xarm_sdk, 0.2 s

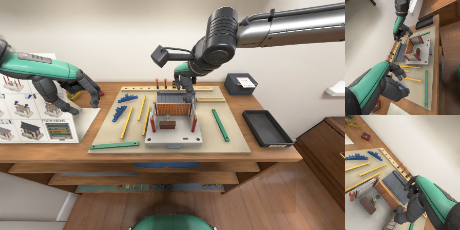R 521 -32 144, 2 1 -100, 95 30 2, 29, tips 17 16 108, 16 76 108, 6 44 74, -10 41 66, -21 40 59. L 415 230 189, 1 0 -100, -65 76 -1, 30, tips 15 -25 125, 24 -69 126, 6 -69 125, -10 -40 66, -21 -39 60. Base. Head 0 33. Camera 196 0 390, 68 0 -73, 0 -100 0
right.set_servo_cartesian([520.7, -31.7, 144.3, 178.7, -0.3, 107.7])
right.set_gripper_position(256)
right.move_thumb(16.5, 15.9, 107.7)
right.move_index(16.1, 76.1, 107.9)
right.move_middle(6.1, 43.6, 74.5)
right.move_ring(-10.2, 40.8, 65.5)
right.move_little(-21.3, 39.6, 59.4)
left.set_servo_cartesian([415.1, 229.9, 188.6, -179.6, 0.2, -139.4])
left.set_gripper_position(261)
left.move_thumb(14.6, -24.6, 124.8)
left.move_index(23.8, -69.1, 125.6)
left.move_middle(6.0, -69.1, 125.2)
left.move_ring(-9.7, -40.1, 66.0)
left.move_little(-21.4, -38.9, 59.7)
base.move(0.0, 0.0, 0.0)
head.move(0.0, 32.6)

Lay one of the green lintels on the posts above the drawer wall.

right.set_servo_cartesian([518.5, -51.1, 145.3, 178.8, -0.3, 117.2])
right.set_gripper_position(138)
right.move_thumb(17.0, 26.1, 106.1)
right.move_index(16.7, 68.9, 107.8)
right.move_middle(6.1, 43.8, 74.4)
right.move_little(-21.6, 39.6, 58.8)
left.set_servo_cartesian([414.9, 230.2, 188.6, -179.6, 0.2, -139.4])
left.set_gripper_position(263)
left.move_thumb(14.8, -25.0, 124.8)
left.move_index(23.8, -68.6, 125.5)
left.move_middle(6.0, -68.8, 125.9)
left.move_ring(-9.7, -40.4, 65.7)
left.move_little(-21.2, -38.9, 59.8)
base.move(0.0, -0.1, 0.0)
